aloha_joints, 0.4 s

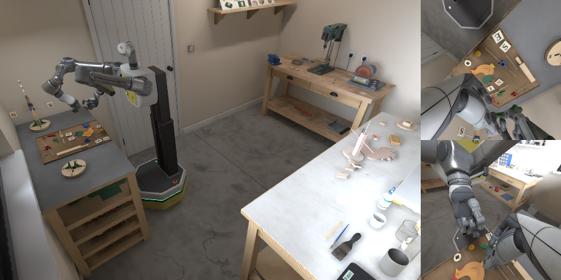R joints 88 54 -74 104 133 -89 -45, 501 -151 1152, -25 -37 -90, -52 83 -19, 0, tips 18 40 122, 19 62 124, 7 49 68, -11 47 60. L joints 117 12 -104 135 46 -82 -23, 453 -148 1151, 98 -16 -13, 16 18 97, 10, tips 17 -32 123, 18 -69 124, 7 -47 80, -11 -43 71. Torso joints 821. Base. Camera 750 1804 2081, -50 -63 -59, -78 62 0
[2.034, 0.215, -1.812, 2.348, 0.808, -1.429, -0.407, 0.09, 0.017, -0.032, 0.123, 0.018, -0.069, 0.124, 0.007, -0.047, 0.080, -0.011, -0.043, 0.071, 1.544, 0.944, -1.297, 1.819, 2.313, -1.553, -0.777, 0.00, 0.018, 0.040, 0.122, 0.019, 0.062, 0.124, 0.007, 0.049, 0.068, -0.011, 0.047, 0.060, 0.821, 0.000, 0.000, 0.000]

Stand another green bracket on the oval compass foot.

[2.035, 0.217, -1.810, 2.349, 0.808, -1.428, -0.407, 0.09, 0.017, -0.032, 0.123, 0.018, -0.069, 0.124, 0.006, -0.047, 0.080, -0.011, -0.043, 0.071, 1.533, 0.953, -1.295, 1.848, 2.309, -1.533, -0.771, 0.00, 0.018, 0.046, 0.120, 0.020, 0.057, 0.121, 0.007, 0.048, 0.068, -0.011, 0.046, 0.060, 0.821, 0.000, 0.000, 0.000]
